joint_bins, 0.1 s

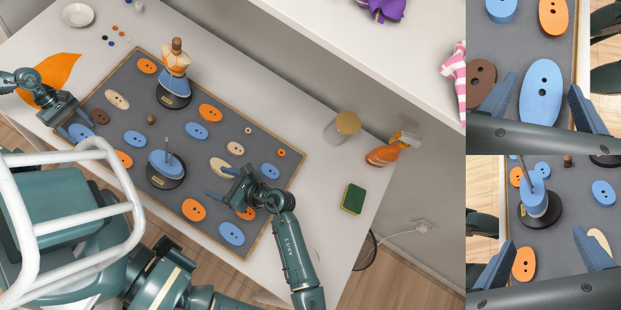R joints 109 78 -112 122 -45 54 -62, 362 -177 162, 1 77 -64, 100 -2 -1, 73. L joints 103 92 -127 119 -54 57 -86, 300 272 34, -4 -71 -70, -100 4 1, 65. Torso joints 327. Base. Camera 60 -212 1074, 40 4 -92, 51 -84 18

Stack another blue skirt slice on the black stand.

128 128 128 128 128 128 128 169 127 127 127 127 128 126 126 151 128 128 128 128
